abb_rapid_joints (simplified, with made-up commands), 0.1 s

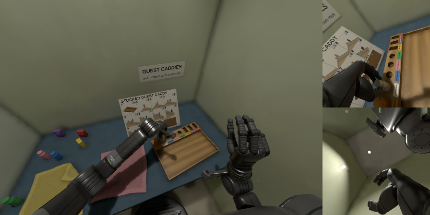R joints -37 12 9 139 13 57 -17, 242 -263 442, 83 -10 55, -52 23 82, 50, tips 15 14 124, 24 79 125, 6 80 125, -10 40 66, -22 39 59. L joints 36 5 -55 93 17 -75 27, 453 -77 98, 1 0 -100, -85 53 -1, 16, tips 15 -30 124, 24 -61 125, 6 -60 125, -10 -43 56, -22 -42 51. Torso joints 391. Base. Head -9 43. Camera 72 -14 689, 73 -11 -68, -15 -99 0
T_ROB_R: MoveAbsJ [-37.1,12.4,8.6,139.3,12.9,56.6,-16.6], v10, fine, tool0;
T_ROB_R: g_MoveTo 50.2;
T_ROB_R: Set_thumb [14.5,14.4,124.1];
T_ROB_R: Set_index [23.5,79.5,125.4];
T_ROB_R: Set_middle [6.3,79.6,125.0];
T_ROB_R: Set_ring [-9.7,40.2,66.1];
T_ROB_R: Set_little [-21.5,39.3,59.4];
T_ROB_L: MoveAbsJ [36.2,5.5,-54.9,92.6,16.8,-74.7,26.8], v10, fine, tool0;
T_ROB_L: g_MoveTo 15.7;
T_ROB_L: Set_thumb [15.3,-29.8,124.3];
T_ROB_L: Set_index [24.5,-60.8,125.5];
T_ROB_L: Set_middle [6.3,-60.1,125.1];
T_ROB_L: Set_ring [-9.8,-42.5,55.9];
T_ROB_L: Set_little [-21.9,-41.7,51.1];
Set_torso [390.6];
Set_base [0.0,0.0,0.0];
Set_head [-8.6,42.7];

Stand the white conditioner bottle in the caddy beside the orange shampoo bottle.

T_ROB_R: Set_thumb [14.6,14.1,124.1];
T_ROB_R: Set_index [23.3,79.3,124.7];
T_ROB_R: Set_ring [-9.7,40.2,66.2];
T_ROB_R: Set_little [-21.4,39.3,59.5];
T_ROB_L: MoveAbsJ [35.7,5.5,-55.1,92.0,16.4,-73.7,26.8], v40, fine, tool0;
T_ROB_L: g_MoveTo 1.2;
T_ROB_L: Set_thumb [16.9,-40.8,121.3];
T_ROB_L: Set_index [23.1,-53.9,123.4];
T_ROB_L: Set_middle [6.1,-55.4,123.3];
T_ROB_L: Set_ring [-10.7,-42.2,55.9];
T_ROB_L: Set_little [-21.2,-40.9,52.0];
Set_base [-0.1,0.1,0.0];
